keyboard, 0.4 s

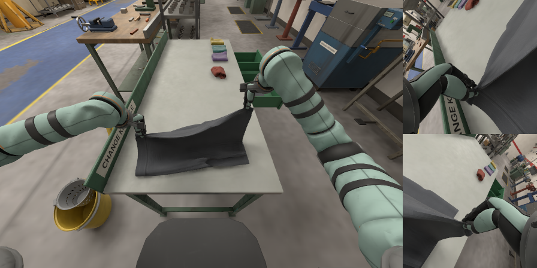R 176 344 404, 0 99 -11, 0 11 99, 0, tips 11 34 104, 18 41 105, 4 41 105. L -231 419 327, 0 99 -14, 0 -14 -99, 0, tips 13 -30 105, 18 -42 105, 3 -42 105. Base. Head 0 45. Camera 748, 0 79 61, 100 0 0

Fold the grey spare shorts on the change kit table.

R> a3 f25 w20 k3 L> a3 f12 w9 k3
